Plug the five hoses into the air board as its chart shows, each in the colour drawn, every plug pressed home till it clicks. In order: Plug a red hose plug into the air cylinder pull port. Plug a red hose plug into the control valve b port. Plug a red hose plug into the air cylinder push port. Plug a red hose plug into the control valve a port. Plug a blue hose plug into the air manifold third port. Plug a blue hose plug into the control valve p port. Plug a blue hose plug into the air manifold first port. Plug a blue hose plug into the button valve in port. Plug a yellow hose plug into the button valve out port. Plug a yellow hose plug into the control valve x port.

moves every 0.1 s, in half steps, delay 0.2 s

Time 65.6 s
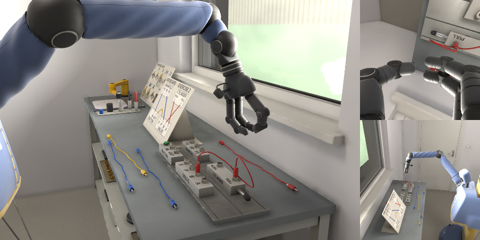C516 R556578486533593483460530587014t500481658i515518660m485518660e434499440

R539548533518572487500e541540561
R526554532518570487500e533538544
R515560533520570486500e534548526
R512564532521570484500e536556512
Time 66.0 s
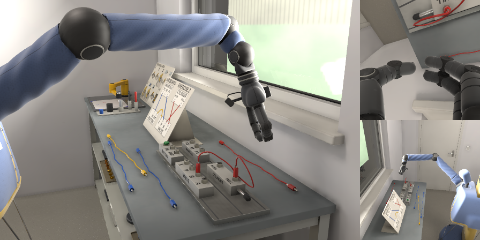C516 R566587492529594480514516598014t500481658i515518660m485518660e445506455

R514564531519570485500e535560515
R519562533522572486500e536562525
R525560535522570486500e534558535
R535558533518562485500e529548555
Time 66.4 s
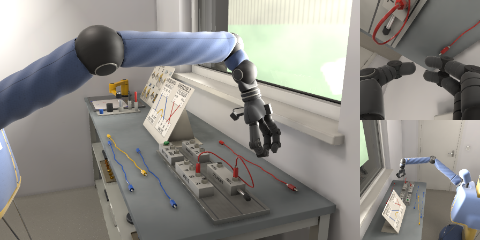C516 R570601499529594480563498578014t500481658i515518660m485518660e451516460

R545552537514550487500e530552572
R546540534509530491500
R541532527505512496500
R525518517
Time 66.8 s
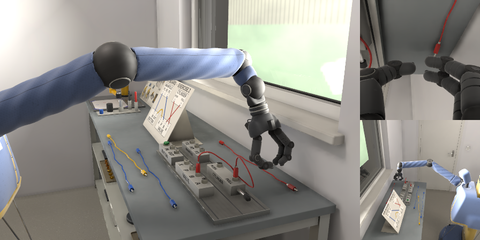C516 R579614507528594479588483543014t500481658i515518660m485518660e458527471

hold
hold
hold
R515520509t500498500i500502500m500502500
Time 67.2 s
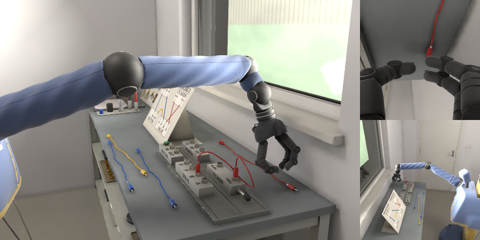C516 R584618510529594480589481541014t500481658i515518660m485518660e460533480

R532544516500498500500t500495500i500505500m500505500
R537558518500496500500
R533556516
R519546509
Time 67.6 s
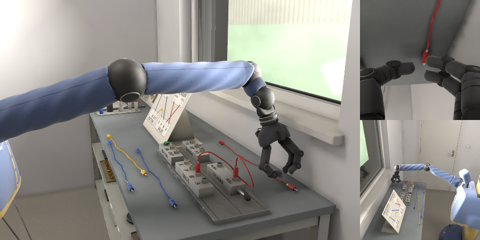C516 R589624512529594480589482542020t500478658i515520660m485520660e462539485

R504538505
R498518501
hold
hold
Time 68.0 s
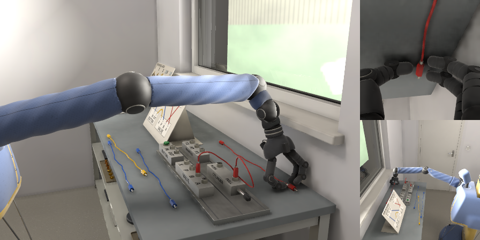C516 R593634513529594480589481542023t500477657i515522660m485522660e465549492

Rt500505501i500496500m500496500
R497500503i500495500m500495500
Rt500505501
Rt500503501i500495500m500495500
